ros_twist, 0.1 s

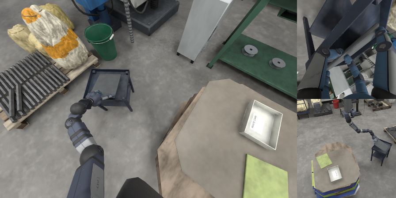R 289 503 481, 55 36 -75, 63 41 66, 5, tips 0 -21 146, 93 1 144, 0 1 142, -91 2 144. Base. Camera 246 32 1175, 30 21 -93, 57 -82 0

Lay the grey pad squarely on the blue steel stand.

twist: {linear: {x: -0.004, y: 0.001, z: -0.048}, angular: {x: -0.04, y: 0.12, z: -0.03}}
gripper: {position: 0.000}
thumb: {thumb_x: 0.000, thumb_y: 0.000, thumb_z: 0.000}
index: {index_x: 0.000, index_y: 0.000, index_z: 0.000}
middle: {middle_x: 0.000, middle_y: 0.011, middle_z: 0.008}
ring: {ring_x: 0.000, ring_y: 0.000, ring_z: 0.000}
cmd_vel: {linear: {x: 0.000, y: 0.000}, angular: {z: 0.00}}
